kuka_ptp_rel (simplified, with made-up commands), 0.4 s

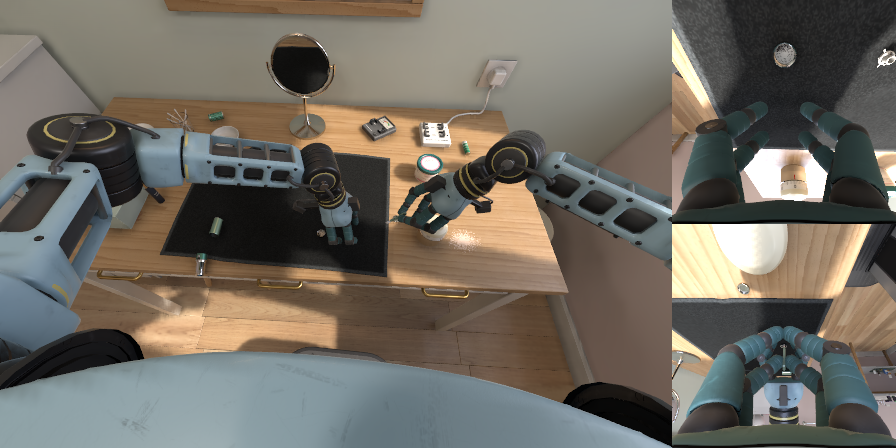R joints 60 58 -75 111 -89 64 47, 431 -121 124, 0 49 -87, -100 0 0, 0, tips 19 -7 131, 19 6 130, -19 8 131, -19 -8 131. L joints 78 26 -106 95 -98 56 71, 433 11 39, 0 -25 -97, 100 0 0, 33, tips 19 25 131, 19 -25 131, -19 -25 131, -19 25 131. Torso joints 684. Base. Head 6 60. Camera 120 6 617, 49 5 -87, 10 -100 0

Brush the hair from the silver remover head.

R: PTP_REL {A1 0.00, A2 -3.45, A3 -0.95, A4 -0.71, A5 -2.49, A6 -0.55, A7 2.94}
L: PTP_REL {A1 4.06, A2 0.94, A3 -2.55, A4 2.36, A5 -0.95, A6 8.30, A7 2.42}
L: GRIP(25.2)
L: SET_thumb({thumb_x 0.0, thumb_y -3.8, thumb_z -0.3})
L: SET_index({index_x 0.0, index_y 5.1, index_z -0.9})
L: SET_middle({middle_x 0.0, middle_y 5.2, middle_z -1.0})
L: SET_ring({ring_x 0.0, ring_y -5.8, ring_z -0.8})
